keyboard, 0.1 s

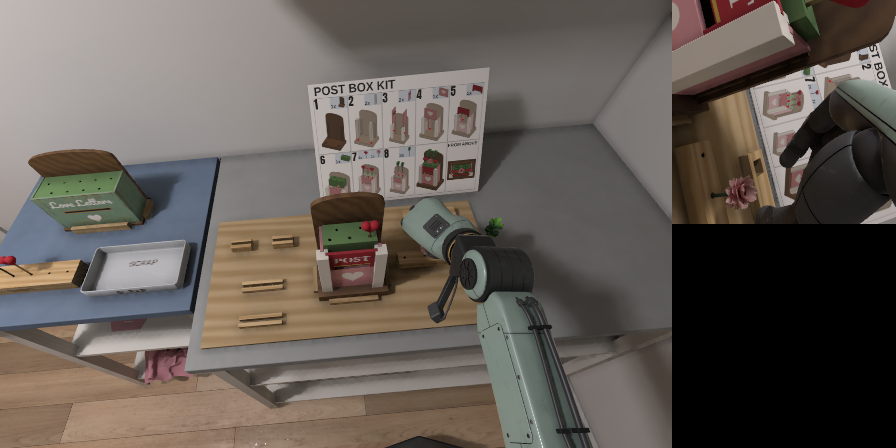R 164 587 376, 30 85 42, -63 -15 76, 26, tips 19 25 148, 19 88 150, 8 52 89, -13 48 79. Base. Camera 1506, -4 82 58, 100 5 0

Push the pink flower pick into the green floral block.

> f8 x1
